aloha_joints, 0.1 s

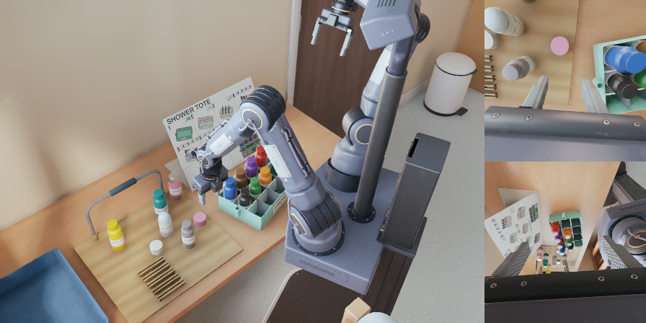R joints -27 -10 -60 81 -4 101 -112, 279 -443 470, 8 38 -92, -98 21 0, 110. L joints -31 37 -29 113 -1 29 -14, 441 146 178, 11 -5 -99, -38 -93 1, 51. Torso joints 592. Base. Camera -168 1067 1412, 33 -63 -70, -89 -46 0
[-0.549, 0.650, -0.511, 1.976, -0.015, 0.505, -0.252, 0.46, -0.469, -0.168, -1.040, 1.418, -0.073, 1.760, -1.959, 1.00, 0.592, 0.000, 0.000, 0.000]

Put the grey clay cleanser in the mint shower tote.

[-0.410, 0.667, -0.510, 1.859, -0.045, 0.628, -0.356, 0.46, -0.469, -0.170, -1.039, 1.419, -0.074, 1.760, -1.958, 1.00, 0.592, 0.000, 0.000, 0.000]
